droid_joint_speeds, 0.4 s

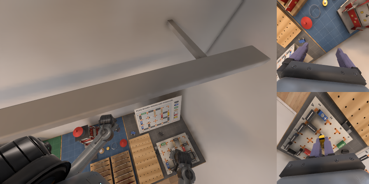R joints -15 6 -6 94 -17 -77 10, 319 -218 97, 0 0 -100, -25 97 0, 15. L joints -30 0 -3 118 43 -88 -40, 240 280 188, 0 0 -100, 0 100 0, 94. Torso joints 786. Base. Camera 216 35 1020, 42 26 -87, 54 -84 0

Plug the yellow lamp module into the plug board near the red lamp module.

[0.66, 0.09, 0.40, -0.69, -0.68, 0.05, -0.76, 1.00, 0.00, 0.00, 0.00, 0.00, 0.00, 0.00, 0.00, 0.00, 0.000, 0.000, 0.000, 0.000]
